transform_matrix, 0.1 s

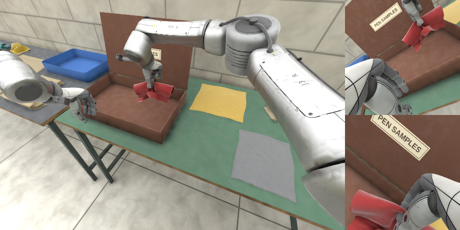R 762 9 981, -1 0 -100, 90 -44 -1, 0, tips 18 38 122, 20 54 123, 7 48 68, -11 47 61. L 586 257 974, 0 0 -100, -95 32 0, 25, tips 15 -30 135, 25 -71 135, 7 -71 135, -11 -72 131. Base. Camera 135 -9 1373, 72 -9 -69, -12 -99 0
right matrix: 0.444 0.896 -0.008 0.762 0.896 -0.444 -0.001 0.009 -0.004 -0.007 -1.000 0.981; gripper: 0.000; thumb: 0.018 0.038 0.122; index: 0.020 0.054 0.123; middle: 0.007 0.048 0.068; ring: -0.011 0.047 0.061
left matrix: -0.324 -0.946 0.001 0.586 -0.946 0.324 -0.002 0.257 0.001 -0.002 -1.000 0.974; gripper: 0.025; thumb: 0.015 -0.030 0.135; index: 0.025 -0.071 0.135; middle: 0.007 -0.071 0.135; ring: -0.011 -0.072 0.131
base: 0.000 0.000 0.000

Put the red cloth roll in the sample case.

right matrix: 0.467 0.884 0.000 0.788 0.884 -0.467 -0.003 -0.003 -0.003 0.001 -1.000 0.962; thumb: 0.020 0.055 0.115; index: 0.023 0.040 0.115; ring: -0.011 0.046 0.061
left matrix: -0.324 -0.946 0.001 0.586 -0.946 0.324 -0.003 0.257 0.002 -0.002 -1.000 0.974; index: 0.025 -0.070 0.135; middle: 0.006 -0.071 0.135
base: 0.000 0.000 0.001
